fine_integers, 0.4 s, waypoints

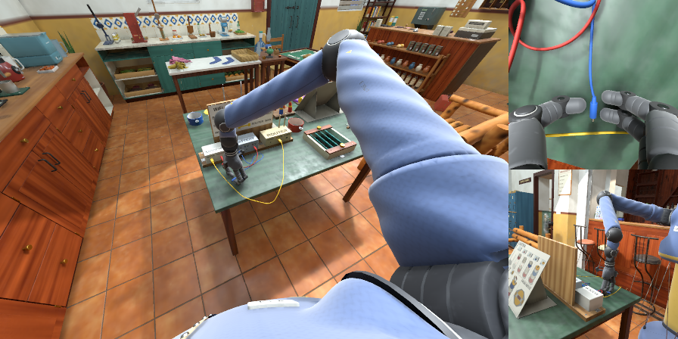R 751 -67 2, -3 -1 -100, -84 -53 3, 22, tips 0 -23 158, 15 22 160, -15 22 160. Base. Camera 135 -23 706, 67 -17 -72, -24 -97 0
75091,-6679,161,27305,-15029,-242,2186,0,-2252,15752,1517,2172,15983,-1517,2196,15971,0,0,0

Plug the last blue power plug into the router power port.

75061,-6750,-22,27276,-15012,-266,958,0,-1846,15857,1517,1337,15979,-1517,1392,15973,-5,-1,-2
